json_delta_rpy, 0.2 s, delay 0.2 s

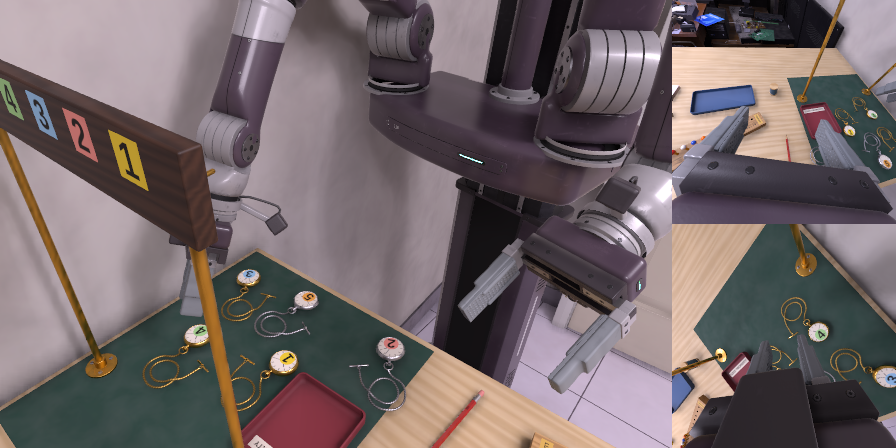R 588 -41 121, 43 11 -89, -31 -91 -26, 38. L 407 317 226, 85 -8 -53, -12 -99 -3, 94. Camera 723 440 551, -52 -65 -55, -78 63 0

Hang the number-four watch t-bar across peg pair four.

{"right": {"position": {"x": 5.0, "y": 3.4, "z": -23.2}, "rotation": {"roll": -4.2, "pitch": 2.9, "yaw": 7.3}}}
